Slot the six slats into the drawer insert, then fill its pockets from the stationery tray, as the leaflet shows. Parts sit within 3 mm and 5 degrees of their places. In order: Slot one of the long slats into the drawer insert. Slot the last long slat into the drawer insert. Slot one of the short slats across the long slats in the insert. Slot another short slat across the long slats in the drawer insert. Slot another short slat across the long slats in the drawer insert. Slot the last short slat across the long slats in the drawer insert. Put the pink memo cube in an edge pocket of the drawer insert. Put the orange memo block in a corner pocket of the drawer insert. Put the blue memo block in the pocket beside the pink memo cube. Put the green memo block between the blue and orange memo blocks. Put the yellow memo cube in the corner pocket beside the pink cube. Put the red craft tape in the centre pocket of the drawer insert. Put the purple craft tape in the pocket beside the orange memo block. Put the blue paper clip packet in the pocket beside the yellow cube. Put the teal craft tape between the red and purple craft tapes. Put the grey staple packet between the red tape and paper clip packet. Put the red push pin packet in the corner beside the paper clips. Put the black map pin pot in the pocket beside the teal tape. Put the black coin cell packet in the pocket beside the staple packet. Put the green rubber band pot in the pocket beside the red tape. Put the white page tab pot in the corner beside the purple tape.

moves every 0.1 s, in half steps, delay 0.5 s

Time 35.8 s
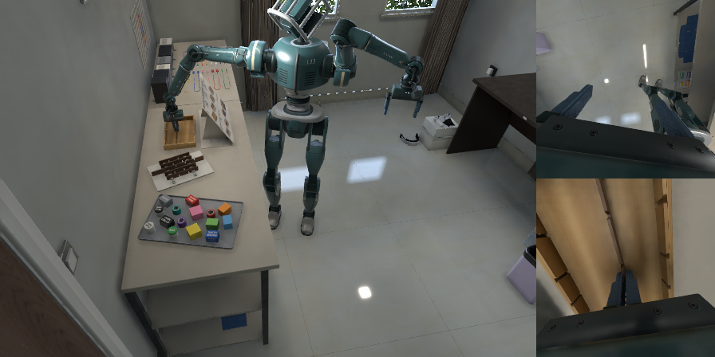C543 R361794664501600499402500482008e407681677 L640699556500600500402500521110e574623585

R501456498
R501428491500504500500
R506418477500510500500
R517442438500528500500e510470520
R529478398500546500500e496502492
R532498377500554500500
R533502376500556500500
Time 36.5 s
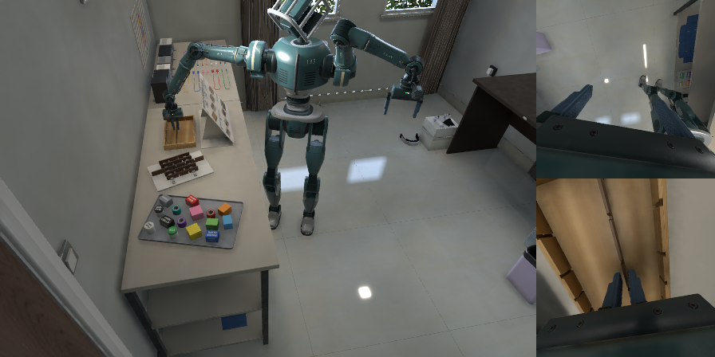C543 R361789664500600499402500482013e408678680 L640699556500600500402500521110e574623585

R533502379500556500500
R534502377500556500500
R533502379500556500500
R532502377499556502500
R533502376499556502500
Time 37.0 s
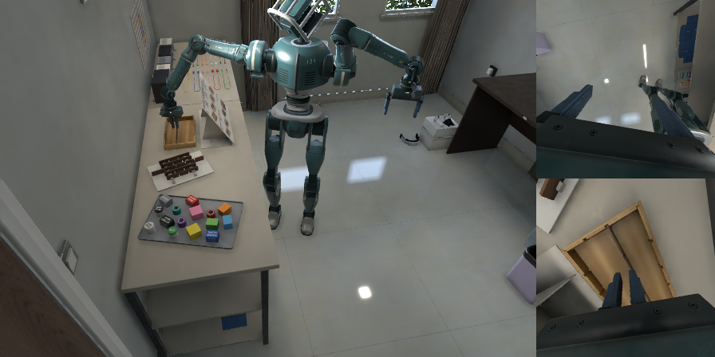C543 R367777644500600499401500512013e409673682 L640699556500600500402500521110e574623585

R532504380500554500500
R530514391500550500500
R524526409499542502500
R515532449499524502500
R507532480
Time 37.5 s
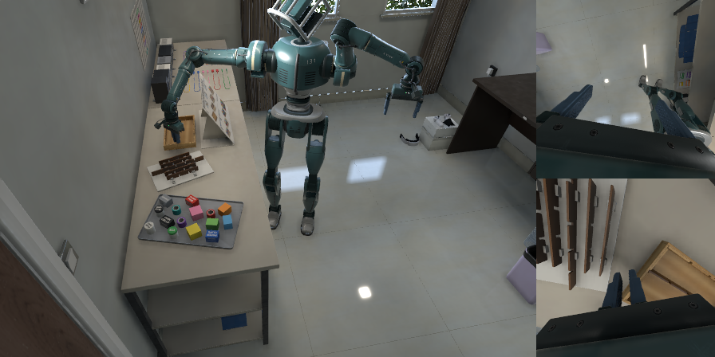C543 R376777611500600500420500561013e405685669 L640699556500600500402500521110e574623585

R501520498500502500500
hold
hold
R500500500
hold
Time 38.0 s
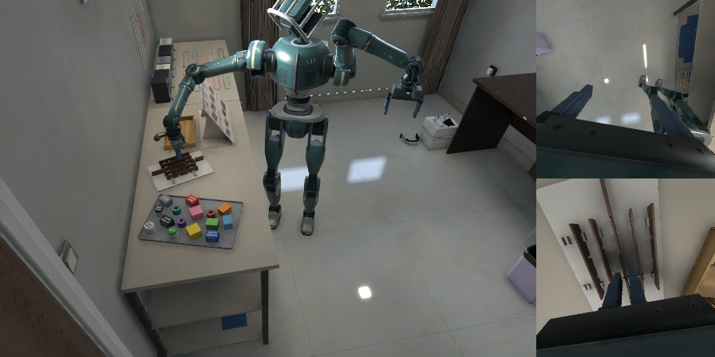C543 R383782585500600500450500587013e407698650 L640699556500600500402500521110e574623585

hold
R501512498498500499500
R501524498
R501530498
R501528498
R500522500
R500518500
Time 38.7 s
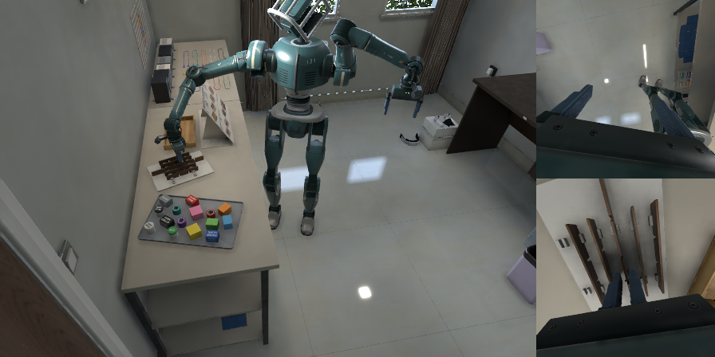C543 R383785585500600500451500587013e407699649 L640699556500600500402500521110e574623585

R500510500
hold
R500500500500500500487
hold
hold
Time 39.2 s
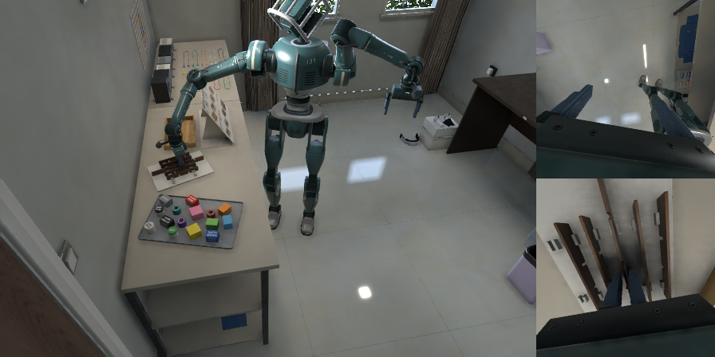C543 R383792585500600499451501587013e408702647 L640699556500600500402500521110e574623585

hold
hold
hold
R500478500
R499454502500498500500
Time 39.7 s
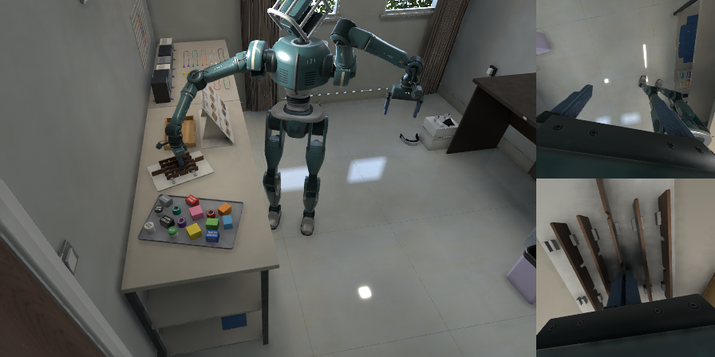C543 R383793585500600499451501587004e409703646 L640699556500600500402500521110e574623585

R495430511500492500500
R493420527501480498500
R482444566501452498500
R474480602501428498500
R477498621500430497500
R484502624500442497500
R493500626500454500500
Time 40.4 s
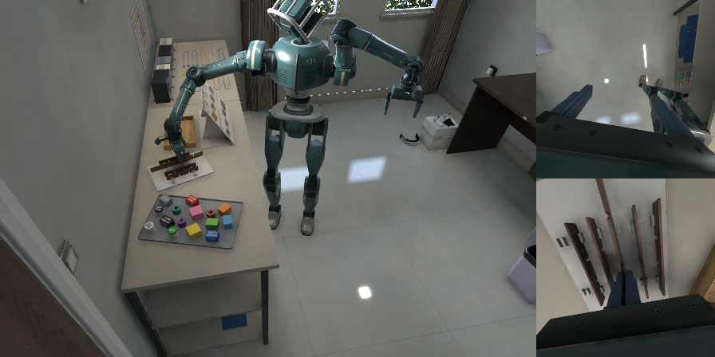C543 R383784586500600499449501586003e407698650 L640699556500600500402500521110e574623585

R499500625500462500500e515438565
R498500626501462498500e520444558
R496500625501462498500e521450550
R494500629503458500500e522458545
R490502623503456500500
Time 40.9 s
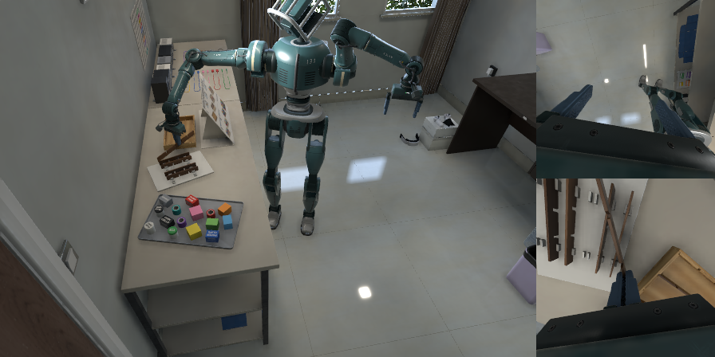C543 R377777612501600499412501547003e406683670 L640699556500600500402500521110e574623585

R488510612503456500500
R487518597504458501500
R491526557503474502500
R495528524502490501500
R499518504500496500500
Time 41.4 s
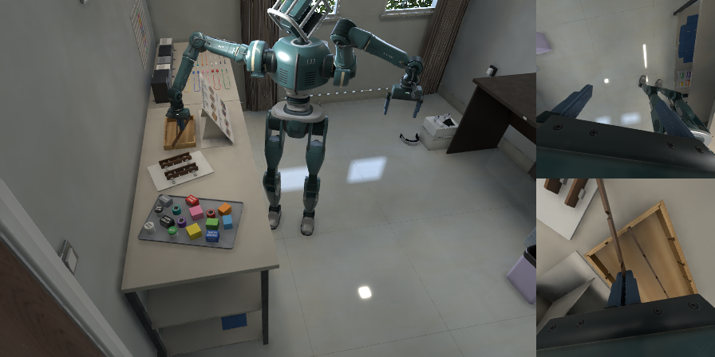C543 R376777647501600501401500511003e411668685 L640699556500600500402500521110e574623585

R500506500
hold
hold
hold
R501506498502500501500
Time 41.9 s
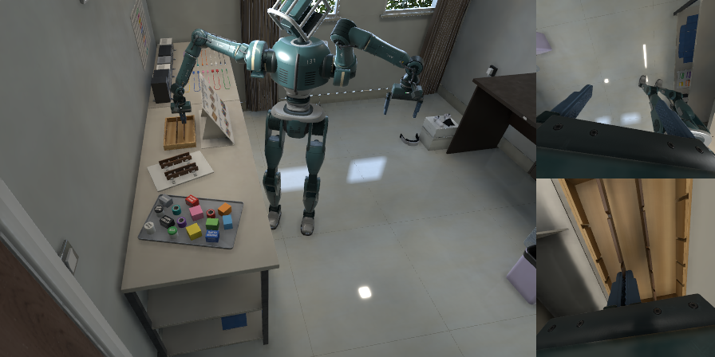C543 R374782667499600503402500483003e413667689 L640699556500600500402500521110e574623585

R501512498
R500514497503500500500
R498512499
R500508500
R501504498
R501502496
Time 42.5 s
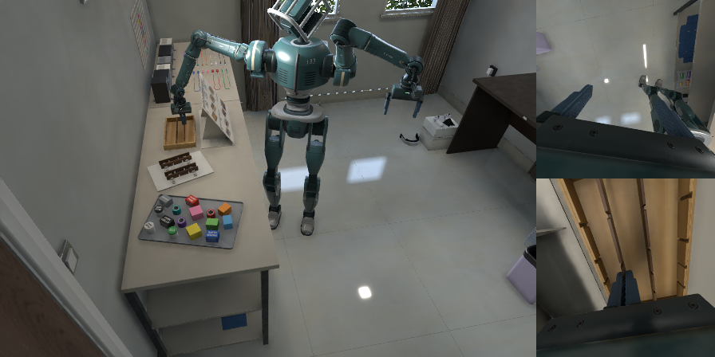C543 R374784667499600503402499482003e412668688 L640699556500600500402500521110e574623585

R501502496
hold
hold
hold
hold
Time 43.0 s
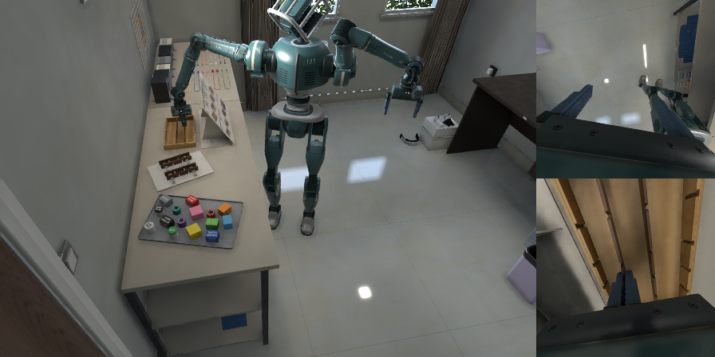C543 R374786667499600504402500482003e411670687 L640699556500600500402500521110e574623585

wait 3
R498504496497500500500
R498506496
R500508497496500499500
R500508497496500499500
R500508497496500499500
R500508497
R500510500
R500512500
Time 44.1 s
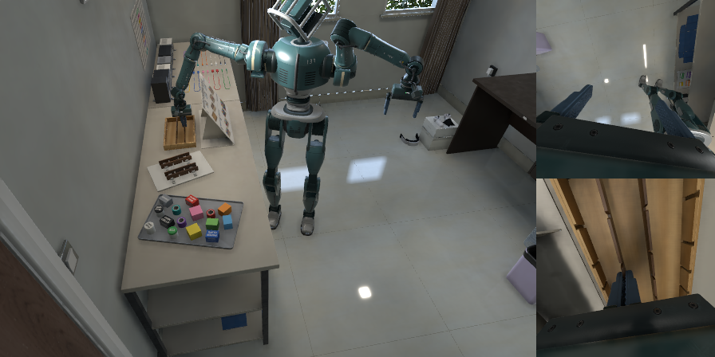C543 R374787667499600503402499482003e411670686 L640699556500600500402500521110e574623585

R500512500
R500510500
R500510500
R498512499
R498512499
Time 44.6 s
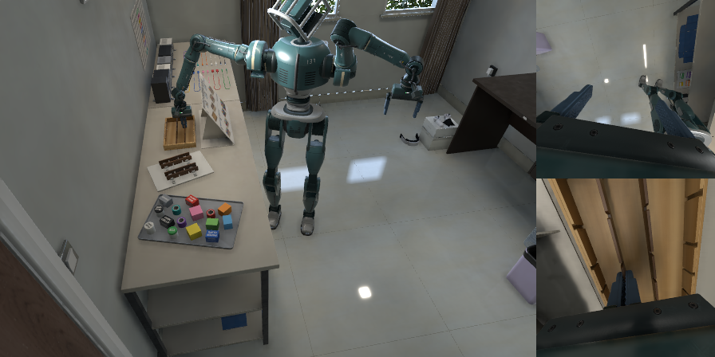C543 R374789667499600500402499482003e411672686 L640699556500600500402500521110e574623585

R500510500
R500506500
R500504500
hold
R500500500500500500500
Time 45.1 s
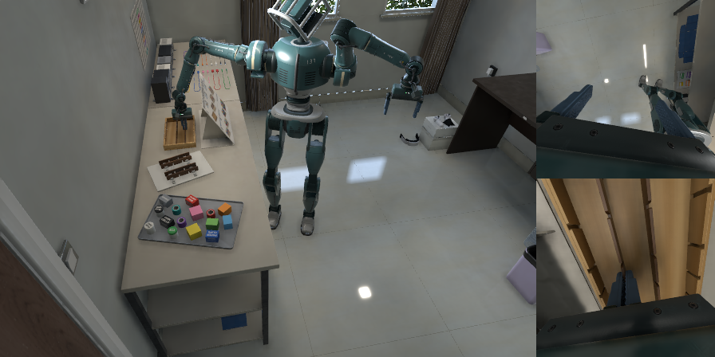C543 R374792666500600500402500482003e410674684 L640699556500600500402500521110e574623585

hold
hold
R500500500500500500510
hold
hold
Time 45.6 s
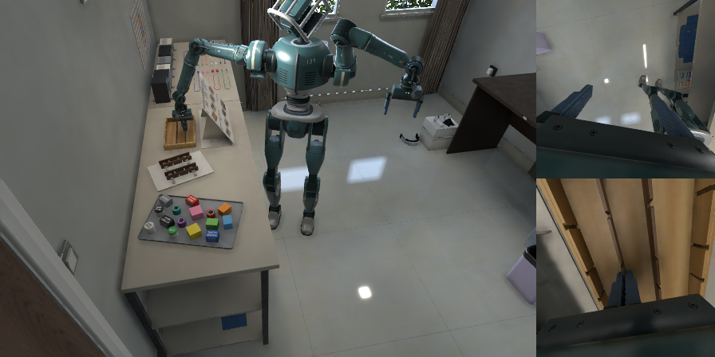C543 R374794666499600499402499482003e409675684 L640699556500600500402500521110e574623585

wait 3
R500480500
R498458499
R501436496500502500500e520462537
R502424484500508500500
R503440445500526500500
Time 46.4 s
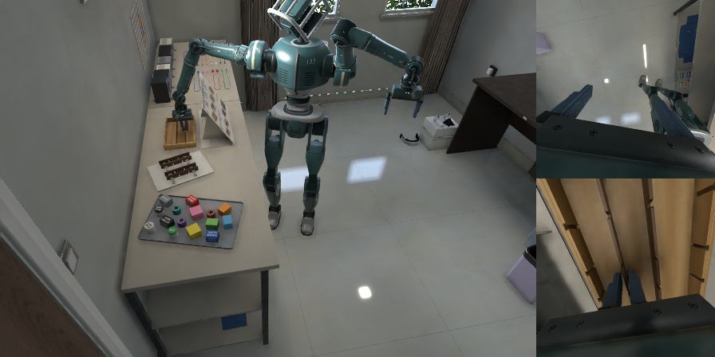C543 R374794666499600499402499482013e409675684 L640699556500600500402500521110e574623585

R505472405500546500500
R507494384500554500500
R507502381500556500500
R507502381500558500500
R505502380500558500500
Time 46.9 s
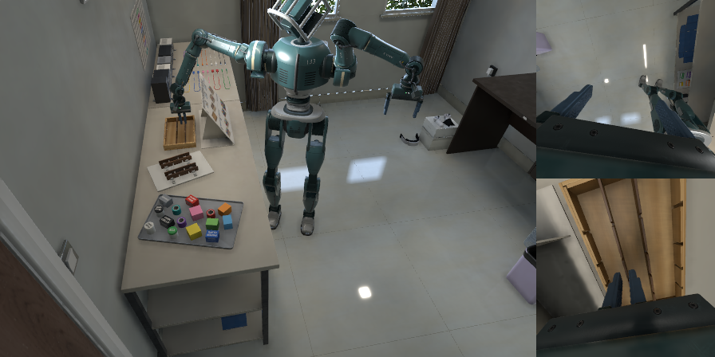C543 R374779664499600499401499487013e413667690 L640699556500600500402500521110e574623585

R505502380500558500500
R505504380499558502500
R505502380499558502500
R504504385500554500500
R505514397498548499500e501556427
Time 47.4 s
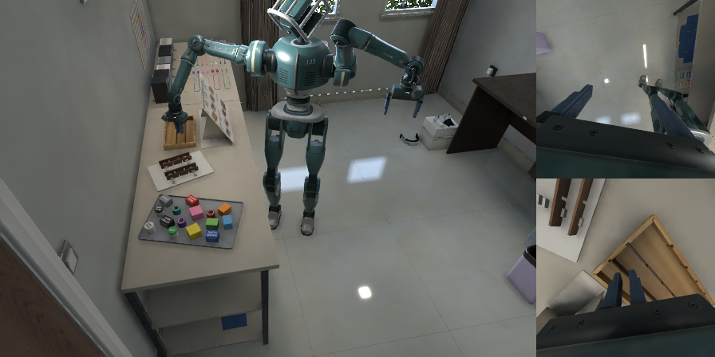C543 R375777632499600500407499538013e409672680 L640699556500600500402500521110e574623585

R505526417498540499500e504544426
R503532451500524500500e506532447
R501530481e506522477
R498518499
hold
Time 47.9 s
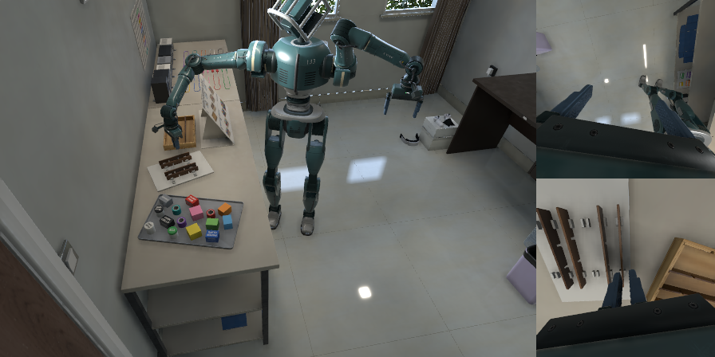C543 R377778600500600500439500579013e405690664 L640699556500600500402500521110e574623585

hold
R500500503
hold
hold
hold
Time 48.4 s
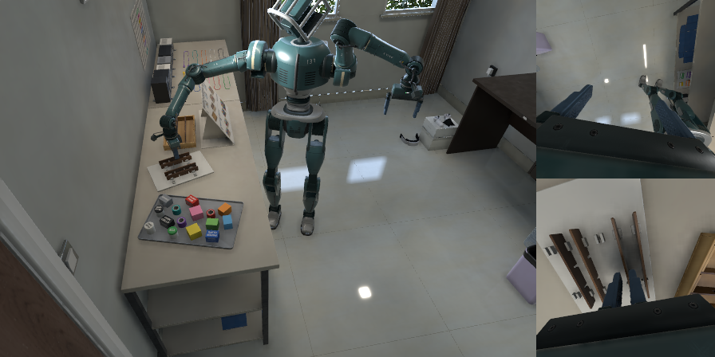C543 R377784591501600500451500587013e407698652 L640699556500600500402500521110e574623585

R500514500498500499500
R500526500
R500530500
R500528500
R502524501
R500518500499500502500
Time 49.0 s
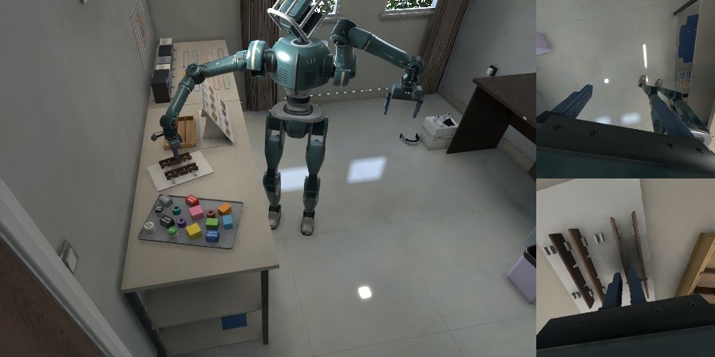C543 R377785592501600500451500587013e407698652 L640699556500600500402500521110e574623585

R500510500
hold
hold
R500500500500500500487
hold
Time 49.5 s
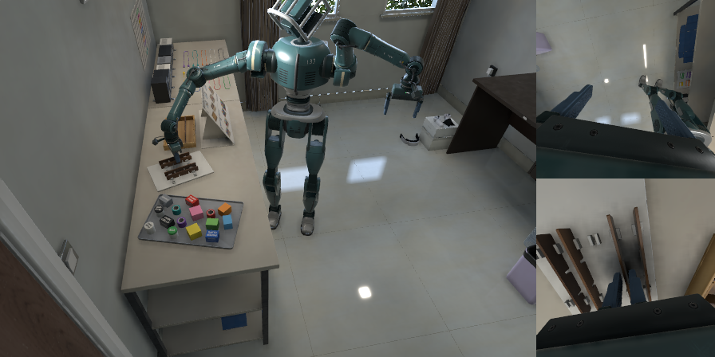C543 R377792592501600499451501587013e408701650 L640699556500600500402500521110e574623585

hold
hold
hold
hold
R500480500
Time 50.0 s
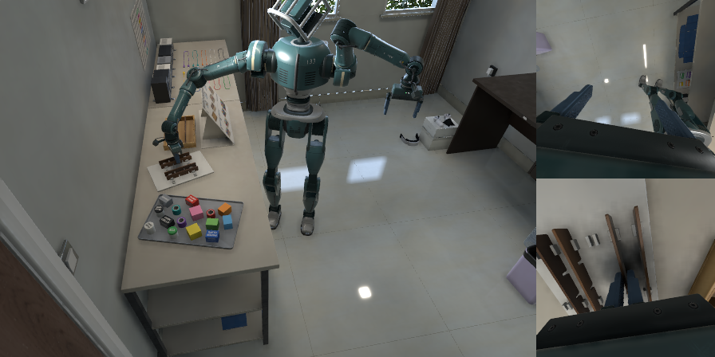C543 R377793592501600499451501587004e408702650 L640699556500600500402500521110e574623585

R500458500
R499434509
R498424523500504500500
R493446561501512498500
R489476601501518498500
R488494619501522498500
R487500621500522497500
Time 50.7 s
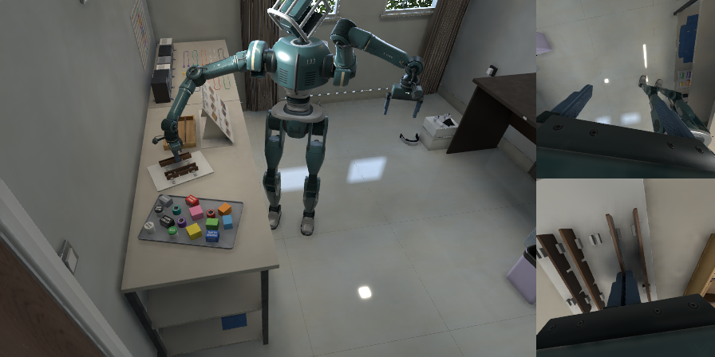C543 R377789592501600499451501587003e407699652 L640699556500600500402500521110e574623585

R488502619500522497500
R489502618502522497500
R489508608505520494500
R492516590505516494500e508486523
R495524555504510495500e501504506
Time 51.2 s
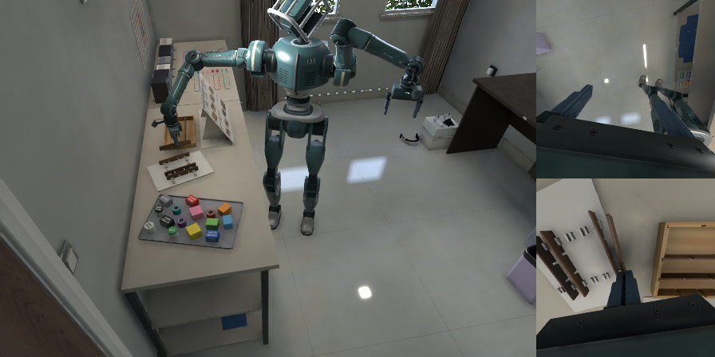C543 R375777611500600499462501593003e405685669 L640699556500600500402500521110e574623585

R498526520e498512496
R501518506e496512492
hold
R500500500
hold
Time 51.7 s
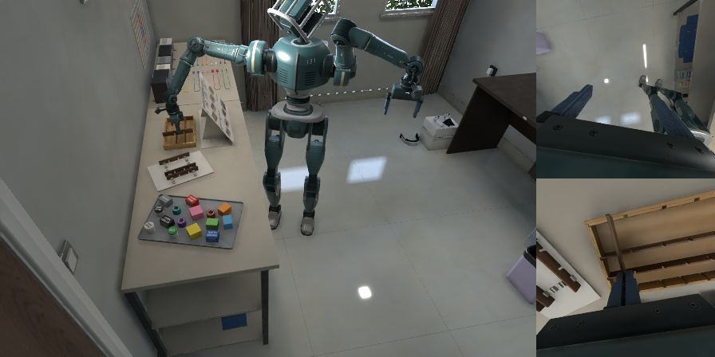C543 R372779641505600501480500598003e408673680 L640699556500600500402500521110e574623585

hold
R501502498
R502506497498500499500
R501508498
R500508500
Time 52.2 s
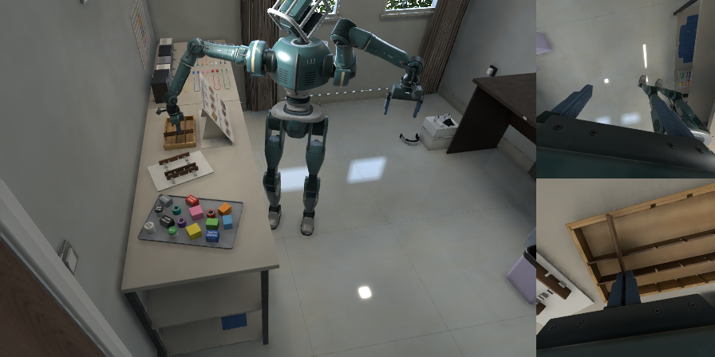C543 R372783644506600501482500598003e408675679 L640699556500600500402500521110e574623585

R500510500
R500510500
R498508499
R497504500
R496502499
hold
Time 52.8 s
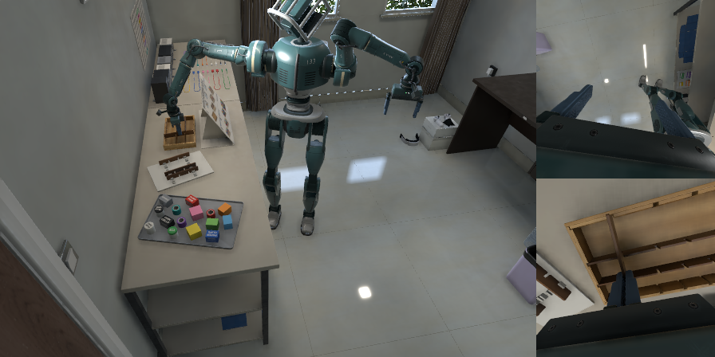C543 R372785643506600500482501598003e408676678 L640699556500600500402500521110e574623585

R498500499
hold
hold
hold
hold
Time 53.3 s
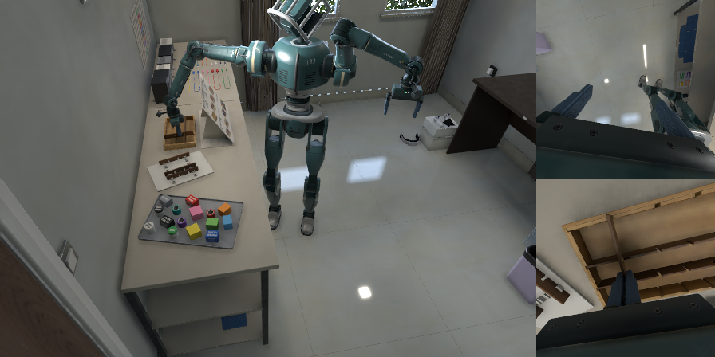C543 R372786643506600500482501598003e407677677 L640699556500600500402500521110e574623585

R498500499499500504500
R500504500498500506500
R500506500497500508500
R502506501499500509500
R502508501
R500510500499500502500
R500512500
R500512500
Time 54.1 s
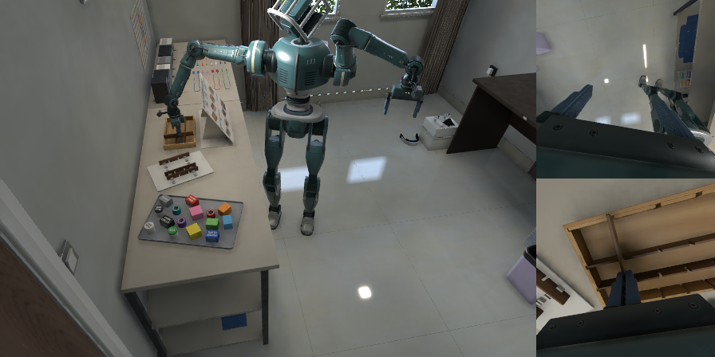C543 R372787643503600499482501598003e407677677 L640699556500600500402500521110e574623585

R502512501
R502512501
R500510500
R500510500
R500510500
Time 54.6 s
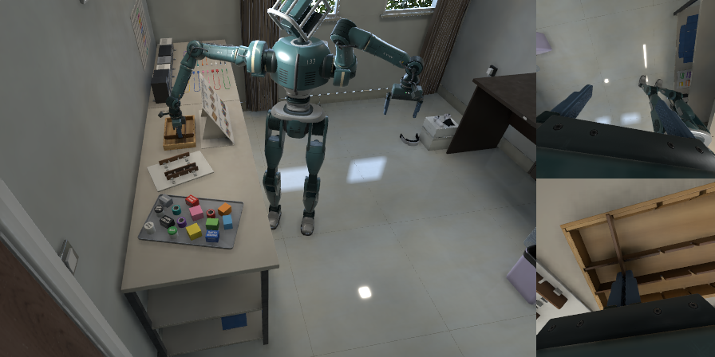C543 R372789643500600498482502598003e407677677 L640699556500600500402500521110e574623585

R500510500
R500508500
hold
hold
hold
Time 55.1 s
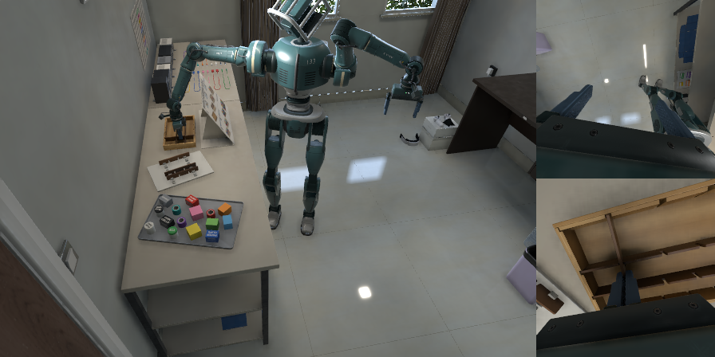C543 R372792643500600498482501598003e407679676 L640699556500600500402500521110e574623585

R500500500502500501510
hold
R501500498500500500500
hold
hold
hold
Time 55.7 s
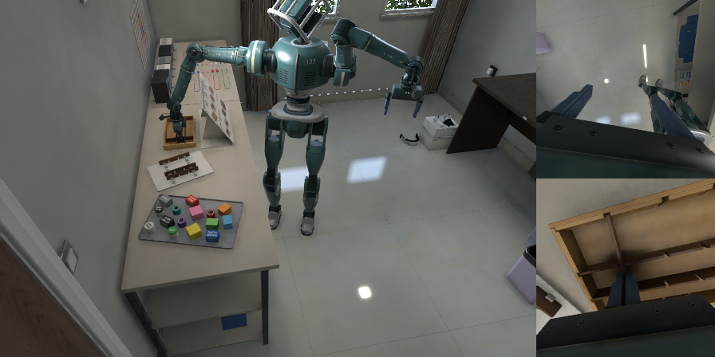C543 R372794643500600498482502598003e407680675 L640699556500600500402500521110e574623585

R500480500
R500458500
R501434496
R504420481500498500500
R513440445500492500500
R523472406500488500500
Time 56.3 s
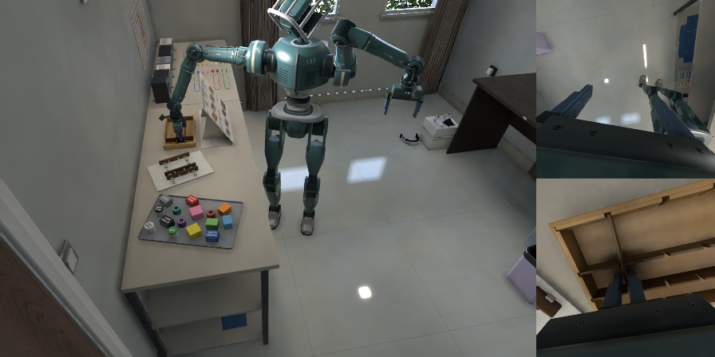C543 R372794643499600499482501598013e407680675 L640699556500600500402500521110e574623585

R529494385500486497500
R527500381501486498500
R528502382500484500500
R529502381499484502500
R528502382499486502500
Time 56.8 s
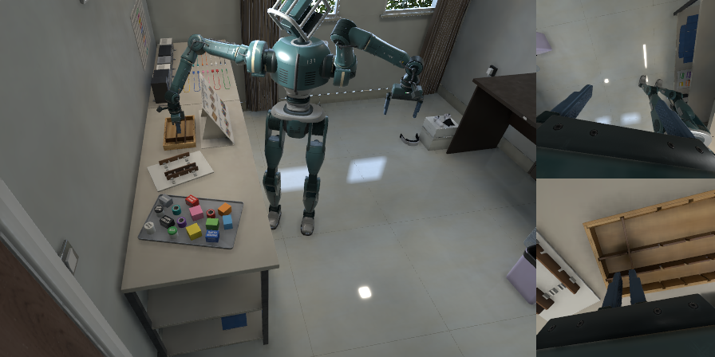C543 R373778638499600499479501598013e409671680 L640699556500600500402500521110e574623585

R528502382500486500500
R529502381500484500500e507552411
R529504385500486500500
R524514399500488500500
R520528421500490500500
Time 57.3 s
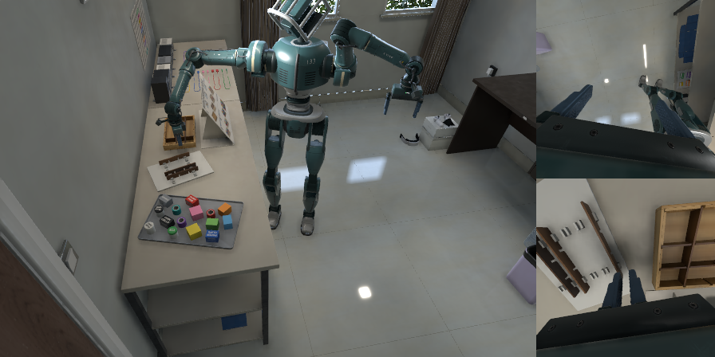C543 R381777606500600499466501594013e405686668 L640699556500600500402500521110e574623585

R511532454498494499500
R504530484
R501518498
R500506500500498500500
hold
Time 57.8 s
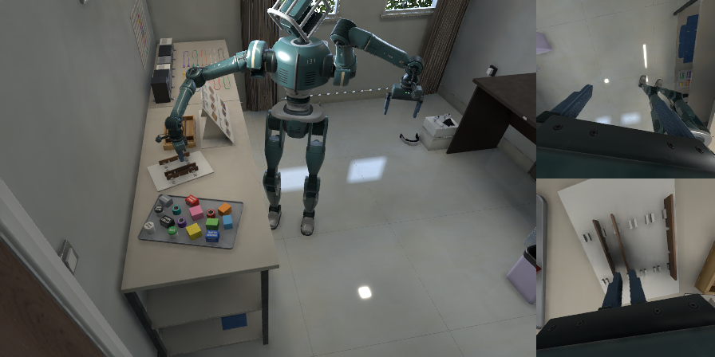C543 R388778575500600500454501589013e408700644 L640699556500600500402500521110e574623585

R500500500
hold
hold
R499512502
R499524502
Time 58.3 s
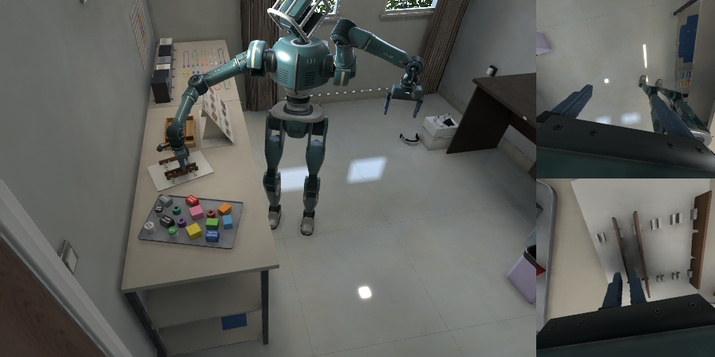C543 R390784569501600499451501587013e411705637 L640699556500600500402500521110e574623585

R502530501
R502530501
R500524500
R500518500
hold
hold
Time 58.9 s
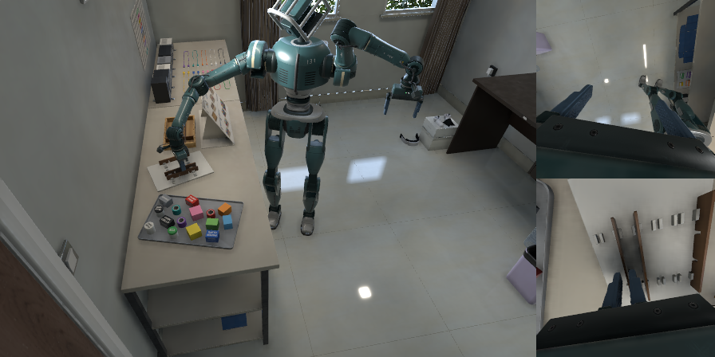C543 R390787569501600499451501587013e412706636 L640699556500600500402500521110e574623585

R499500502500500500487
hold
hold
hold
hold
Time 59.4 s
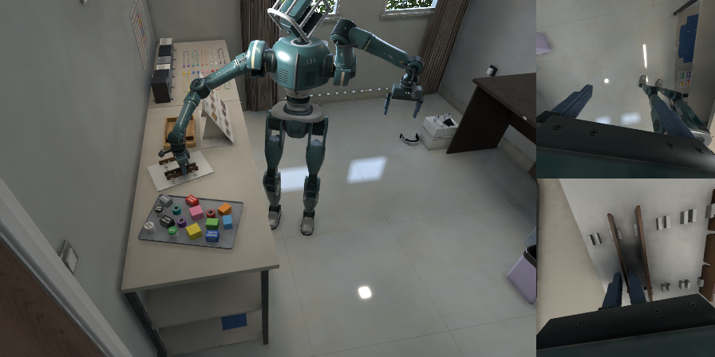C543 R390793569501600499451501587013e414709634 L640699556500600500402500521110e574623585

hold
R500480500
R500456500
R498430506
R495420521500502500500
R487442559500508500500
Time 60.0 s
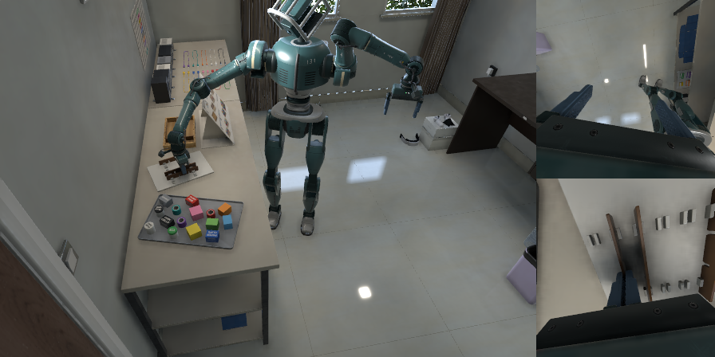C543 R390793569501600499451501587003e413709634 L640699556500600500402500521110e574623585

R477476597501510498500
R473494616501512498500
R472500621501512498500
R472502621500512500500
R472502621500514500500
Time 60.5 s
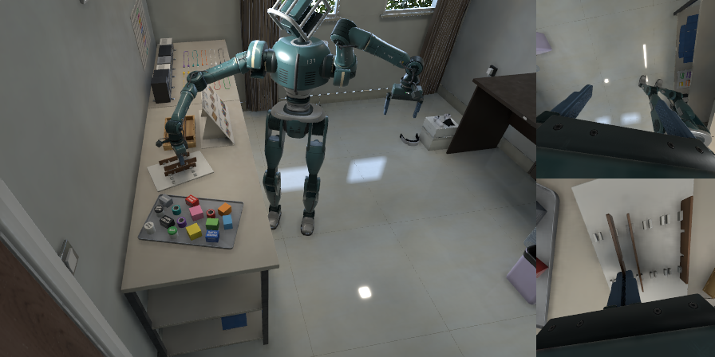C543 R389777573501600499452501588003e409702641 L640699556500600500402500521110e574623585

R473500619501514498500
R472500618501512498500
R471500619500512500500
R472500621500512500500e516450543
R473500619501512496500e516464539
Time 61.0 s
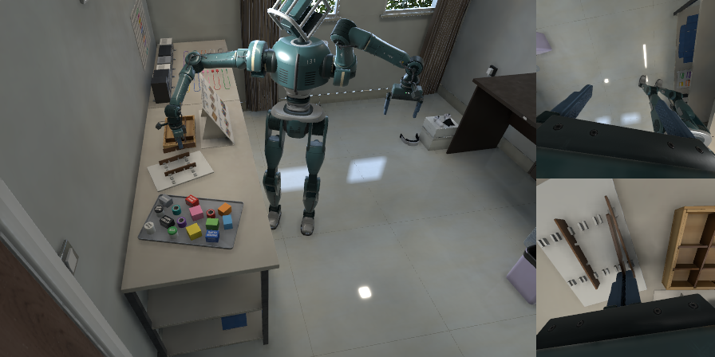C543 R382776605500600499462501593003e405688665 L640699556500600500402500521110e574623585

R473502616502512494500e512478528
R477512604503512492500e507492517
R482522586503510492500
R488528551
R495528521501502498500
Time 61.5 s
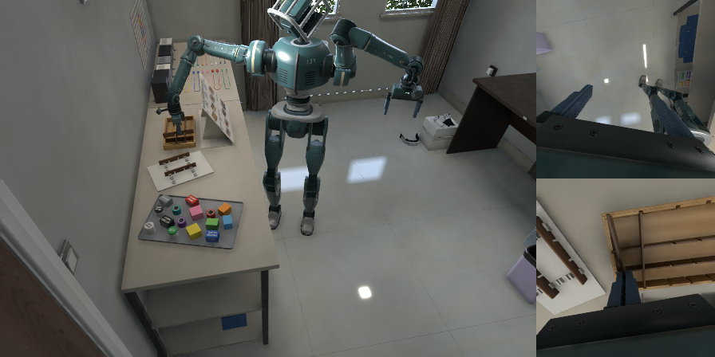C543 R374776637501600499474501596003e408672679 L640699556500600500402500521110e574623585

R499518504
hold
hold
hold
R500500500
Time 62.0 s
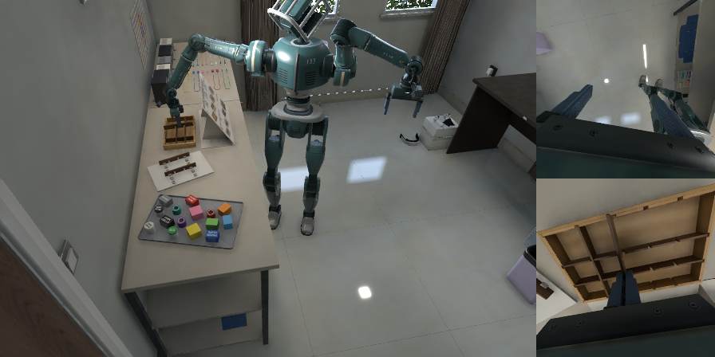C543 R369781659507600500482502598003e410670683 L640699556500600500402500521110e574623585

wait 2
R500508500
R500514500
R501514498
R500512500
R499508502502500501500
R497504500
R497502498
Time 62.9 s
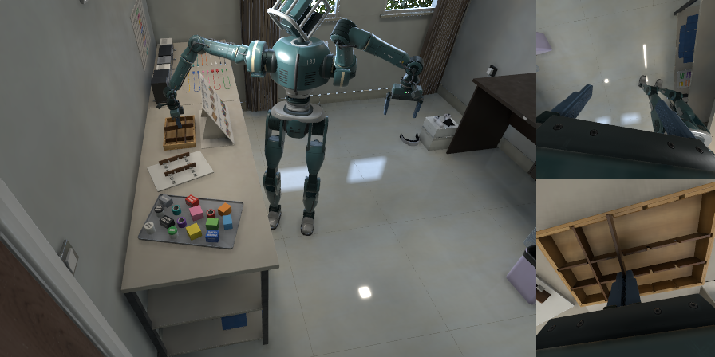C543 R369783659507600500482501598003e409672682 L640699556500600500402500521110e574623585

R497500498
R498500499
hold
hold
hold
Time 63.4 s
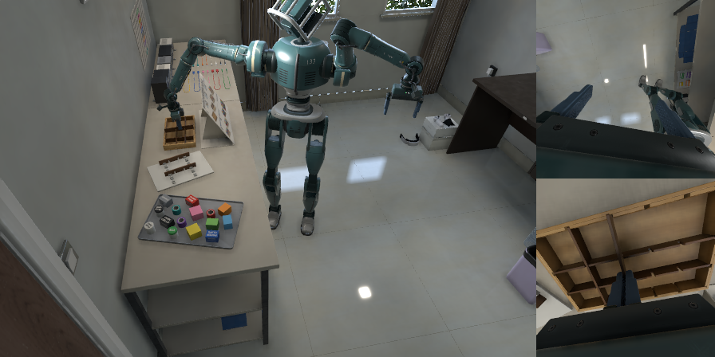C543 R369786659507600501482501598003e408674681 L640699556500600500402500521110e574623585

hold
R498502499499500502500
R498504499496500505500
R500506500497500508500
R500508500499500509500
R500508500498500506500
R500510500
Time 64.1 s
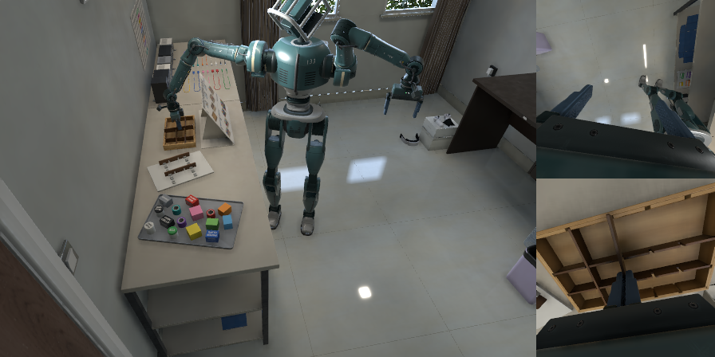C543 R369786659507600501482501598003e408674680 L640699556500600500402500521110e574623585

R500512500
R500512500
R500510500
R500510500502500501500
R500512500
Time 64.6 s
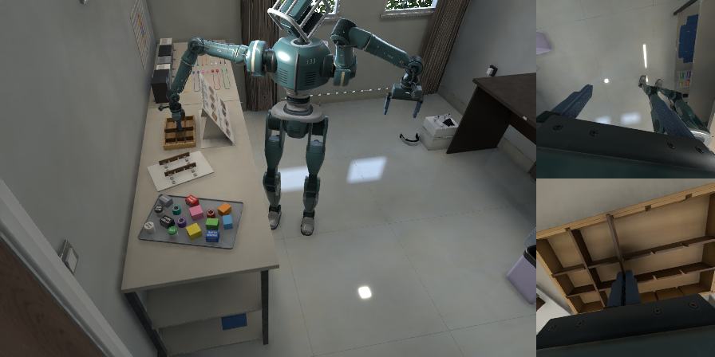C543 R369788659501600499482502598003e409674681 L640699556500600500402500521110e574623585

R500512500
R500512500
R500510500
R500506500
hold
